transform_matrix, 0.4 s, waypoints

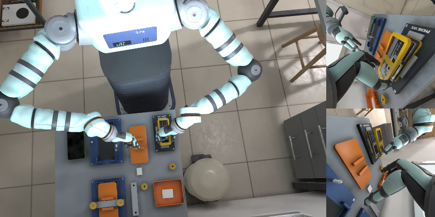R 473 -96 90, 50 -4 -87, 8 100 0, 55, tips 12 -7 104, 13 84 105, 5 37 62. L 466 61 51, 41 -4 -91, 7 100 -1, 28, tips 13 -12 104, 13 -68 105, 5 -38 52. Camera 621 18 1179, -25 5 -97, 18 98 0
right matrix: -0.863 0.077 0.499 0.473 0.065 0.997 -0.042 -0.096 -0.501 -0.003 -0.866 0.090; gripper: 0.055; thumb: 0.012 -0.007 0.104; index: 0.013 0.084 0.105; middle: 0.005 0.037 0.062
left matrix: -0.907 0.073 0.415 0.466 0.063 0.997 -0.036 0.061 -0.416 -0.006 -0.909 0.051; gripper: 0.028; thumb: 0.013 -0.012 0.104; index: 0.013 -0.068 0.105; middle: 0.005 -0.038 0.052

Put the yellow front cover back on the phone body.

right matrix: -0.864 0.075 0.497 0.472 0.064 0.997 -0.040 -0.095 -0.499 -0.003 -0.867 0.090; thumb: 0.013 -0.006 0.105; index: 0.013 0.086 0.105
left matrix: -0.907 0.073 0.415 0.464 0.062 0.997 -0.038 0.058 -0.417 -0.009 -0.909 0.050; gripper: 0.014; thumb: 0.014 -0.034 0.099; index: 0.015 -0.045 0.101
